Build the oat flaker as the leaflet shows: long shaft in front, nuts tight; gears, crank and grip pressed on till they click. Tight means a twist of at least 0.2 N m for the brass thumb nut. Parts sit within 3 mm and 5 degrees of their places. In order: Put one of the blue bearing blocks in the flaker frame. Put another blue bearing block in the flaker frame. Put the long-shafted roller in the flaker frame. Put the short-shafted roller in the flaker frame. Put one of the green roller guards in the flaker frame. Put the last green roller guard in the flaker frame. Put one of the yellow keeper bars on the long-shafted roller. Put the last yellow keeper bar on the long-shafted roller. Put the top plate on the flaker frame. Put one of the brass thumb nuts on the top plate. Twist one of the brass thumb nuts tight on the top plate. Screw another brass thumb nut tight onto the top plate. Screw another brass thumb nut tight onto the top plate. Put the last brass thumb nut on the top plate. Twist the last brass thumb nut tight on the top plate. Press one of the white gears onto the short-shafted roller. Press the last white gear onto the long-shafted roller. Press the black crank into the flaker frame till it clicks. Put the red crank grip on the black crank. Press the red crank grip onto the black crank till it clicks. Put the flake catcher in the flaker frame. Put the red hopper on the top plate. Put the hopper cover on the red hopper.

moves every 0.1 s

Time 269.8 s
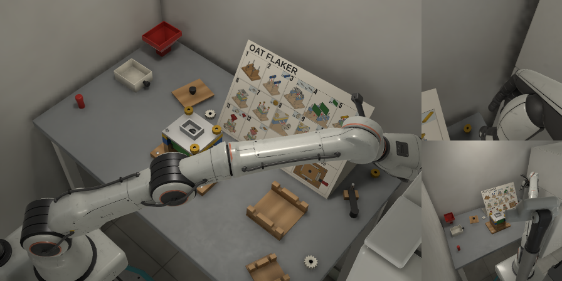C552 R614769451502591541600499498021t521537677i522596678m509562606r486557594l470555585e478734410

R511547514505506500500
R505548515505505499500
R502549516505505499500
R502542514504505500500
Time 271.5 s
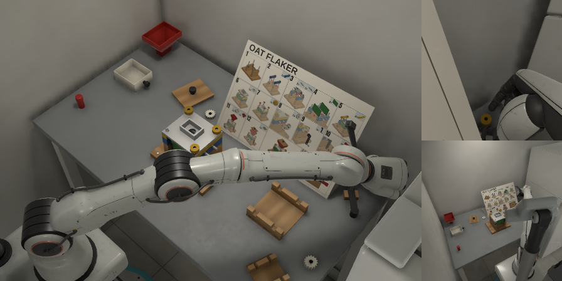C552 R618807465505587549599501488021t521537677i522596678m509562606r486557594l470555585e480739415

R500509505
R499504503
hold
Rt500505500i500497500
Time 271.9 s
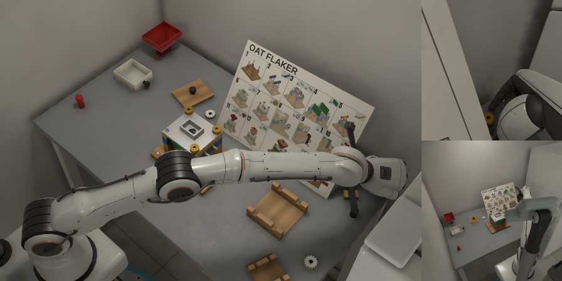C552 R618809466505587549599500488021t521537677i522596678m509562606r486557594l470555585e480740416

Rt500507500i500495500
R499500500i500495500
Rt500506500i500495500
Rt499505500i500495500
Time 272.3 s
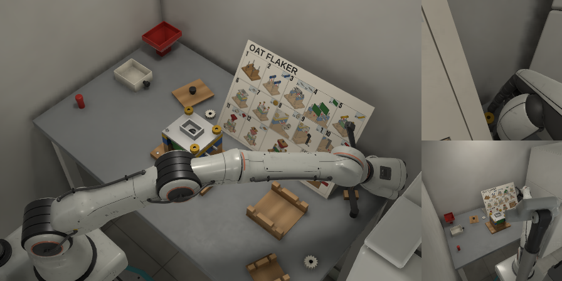C552 R618809466505587550599501488011t522543677i522590678m509562606r486557594l470555585e480740416

Rt499506500i500495500
Rt499504499i500497499
Rt500509497i501492497m500500497r500500498l501500498
Rt500514495i502487496m500499495r500500496l501501496
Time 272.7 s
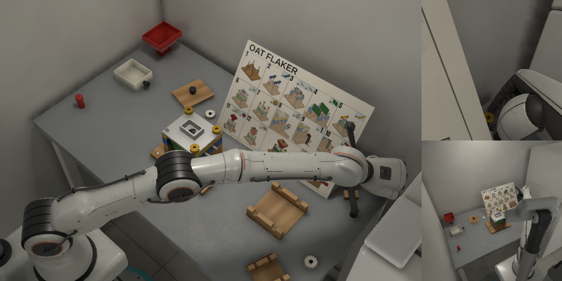C552 R618809466505587550599501488010t522544677i522589678m509562605r486557593l470555585e480740416

Rt500515495i502487496m500499495r500500496
Rm500500495r500500496l501501496
Ri502487496m500500495r500500496l501501496
Rm500500496r500500496
